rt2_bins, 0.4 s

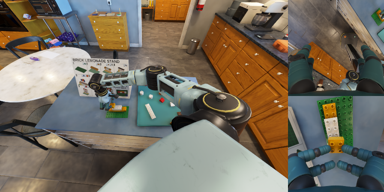R 535 -105 75, -2 0 -100, -65 76 1, 20, tips 19 -17 109, 19 18 110, -19 9 105, -19 -9 105. L 355 355 564, 0 0 -100, 0 -100 0, 112, tips 19 66 131, 19 -66 131, -19 -66 131, -19 66 131. Base. Head -41 52. Camera 110 -48 646, 46 -40 -79, -66 -75 0

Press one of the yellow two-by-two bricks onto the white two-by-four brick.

0 134 134 123 129 127 139 244 128 128 128 128 128 128 128 128 128 128 128 128 128 128 128 128 128 128 0 128 128 128 128 128 128 128 128 128 128 128 128 128 128 128 128 128
